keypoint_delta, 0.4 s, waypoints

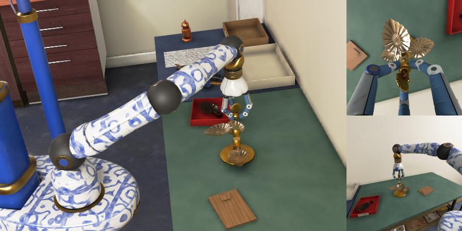R 109 985 1534, 0 100 0, 76 0 65, 22, tips 0 -18 146, 17 10 146, -17 10 146. Base. Camera 1159, -6 53 84, 99 10 0

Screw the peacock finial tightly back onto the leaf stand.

R500508499510499509488499490t500511495i485492492m515492492 B500500500
